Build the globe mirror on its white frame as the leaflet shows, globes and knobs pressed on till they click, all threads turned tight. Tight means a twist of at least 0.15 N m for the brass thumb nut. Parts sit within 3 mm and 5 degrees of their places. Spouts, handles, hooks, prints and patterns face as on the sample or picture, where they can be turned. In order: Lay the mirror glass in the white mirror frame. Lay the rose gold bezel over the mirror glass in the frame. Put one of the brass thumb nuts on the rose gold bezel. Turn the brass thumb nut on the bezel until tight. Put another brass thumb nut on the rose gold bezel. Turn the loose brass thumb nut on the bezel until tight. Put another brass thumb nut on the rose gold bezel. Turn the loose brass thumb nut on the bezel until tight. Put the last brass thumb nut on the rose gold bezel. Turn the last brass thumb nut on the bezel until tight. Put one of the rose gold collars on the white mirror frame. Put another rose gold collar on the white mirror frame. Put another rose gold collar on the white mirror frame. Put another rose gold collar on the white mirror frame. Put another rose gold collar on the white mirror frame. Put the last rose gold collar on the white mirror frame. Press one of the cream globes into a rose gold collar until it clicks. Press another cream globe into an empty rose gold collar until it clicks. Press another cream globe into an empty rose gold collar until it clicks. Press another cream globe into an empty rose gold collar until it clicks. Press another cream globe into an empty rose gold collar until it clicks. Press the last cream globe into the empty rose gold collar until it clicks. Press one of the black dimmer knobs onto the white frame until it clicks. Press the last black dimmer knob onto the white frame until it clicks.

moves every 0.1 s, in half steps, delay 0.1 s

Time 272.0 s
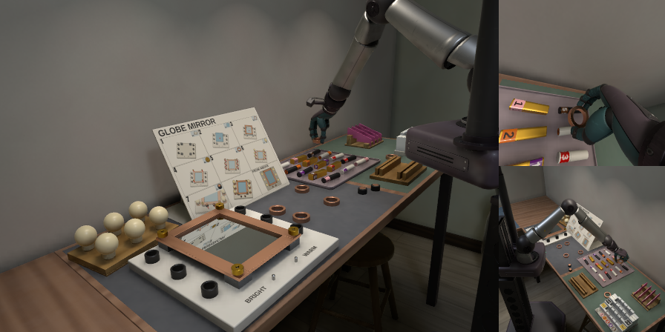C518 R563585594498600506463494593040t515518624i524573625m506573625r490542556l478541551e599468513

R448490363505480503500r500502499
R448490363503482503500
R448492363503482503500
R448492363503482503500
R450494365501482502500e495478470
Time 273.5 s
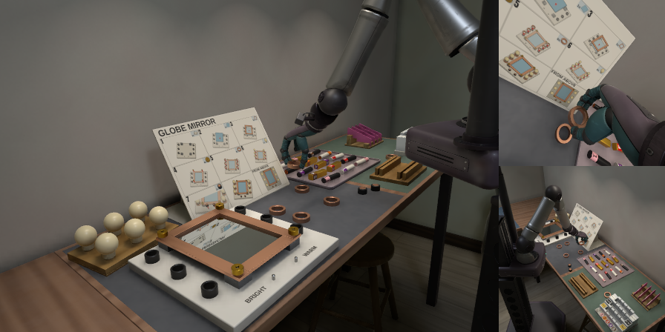C518 R531583513495600505431493572040t515518624i524573625m506573625r490543556l478541551e593455488

R450502365495482495500
R450504365495482495500
R448506365497482495500
R448508365497482497500
R448510365497482497500
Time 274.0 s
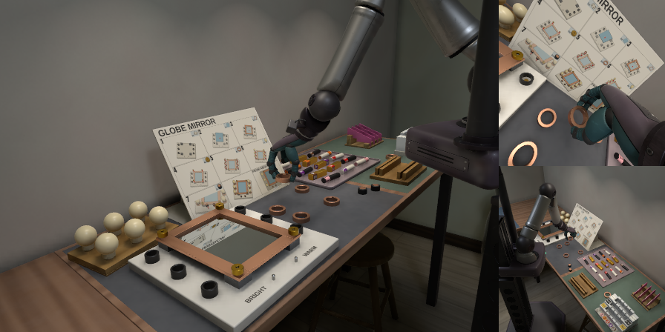C518 R520584485498600502422498563040t515518624i524573625m506573625r490543556l478541551e586456476

R450514365497482497500
R451518370499482498500
R457526386498486500500
R466532409500490500500
R479526443
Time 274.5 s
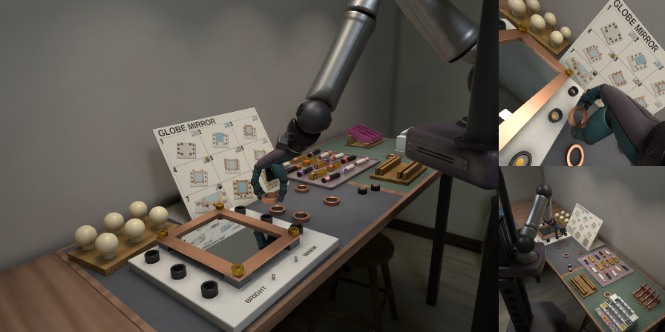C518 R509589457500600500415500553040t515518624i524573625m506573625r490543556l478541551e577463468

R492514473500496500500
R500504492
hold
hold
Rt503518497
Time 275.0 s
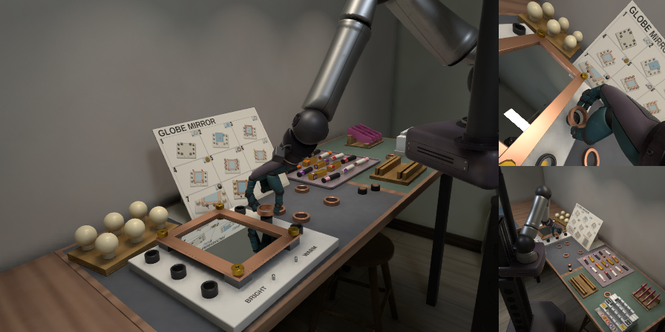C518 R508591454500600500414500552040t515518624i524573625m506573625r490543556l478541551e575465466

hold
hold
R501498502
hold
hold
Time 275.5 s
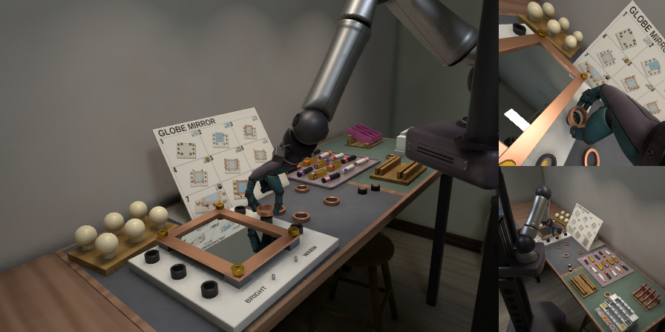C518 R507591454500600500414500552040t516518624i524573625m506573625r490543556l478541551e575465466

hold
hold
R502498500t500518496
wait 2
R504508501
R504518501
